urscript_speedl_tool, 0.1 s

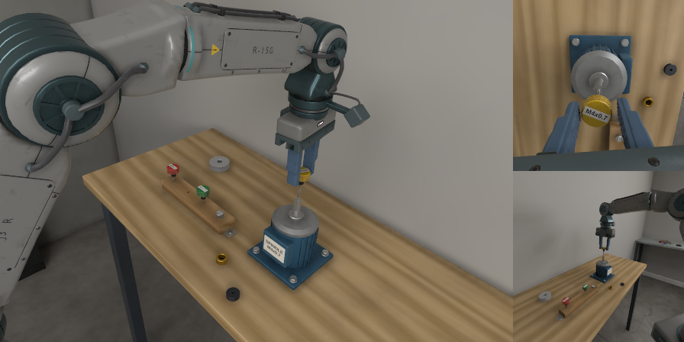R 99 366 552, 2 100 1, -64 2 -77, 38. Base. Camera 1437, 3 55 83, 100 -5 0

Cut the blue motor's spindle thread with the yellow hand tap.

speedl(in_tool([0.000, 0.000, -0.008, -0.01, 0.01, 2.23]), a=5)
rq_move(167)
set_base([0.000, 0.000, 0.00])
